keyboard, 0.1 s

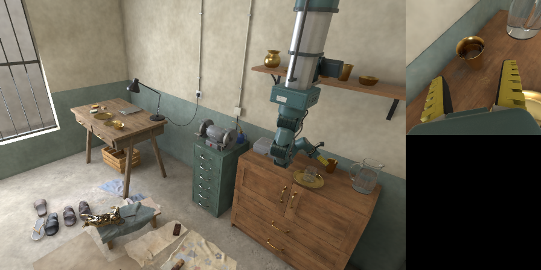R 887 872 1375, 80 60 9, 11 0 -99, 92. Base. Camera 1781, 2 46 89, 100 -4 0

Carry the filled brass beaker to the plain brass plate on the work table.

> d6 f4 w1
